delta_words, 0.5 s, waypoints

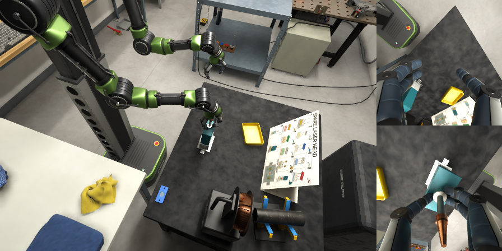R 147 869 586, -3 100 -1, -98 -3 -20, 20, tips 0 -19 145, 12 17 146, -12 18 146. L 184 801 915, 0 100 0, 92 0 39, 67, tips 0 43 145, 12 -42 146, -12 -42 146. Base. Camera 1054, 3 83 56, 100 -4 0

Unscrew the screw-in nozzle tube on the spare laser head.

R left 1 away 1 ccw 30 close 17t500522490i500482493m500483493 L right 0 tipaway 0 open 1t500500500i500500500m500500500 B500500500
